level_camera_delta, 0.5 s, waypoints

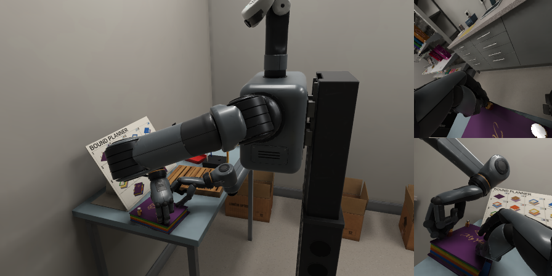R -150 582 881, -60 73 -34, -80 -51 32, 17, tips 16 31 123, 25 65 125, 6 65 125, -13 40 66. L -186 589 788, 1 100 0, -40 1 92, 0, tips 12 -52 118, 24 -50 122, 6 -57 125, -14 -43 56. Base. Camera 639, -2 35 94, 100 5 0

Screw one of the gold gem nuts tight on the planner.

R501509501501500499525t494476502i500500500m500500500r500500500 L495500503501500501535t506536505i502482502m500489499r500503510 B500500499
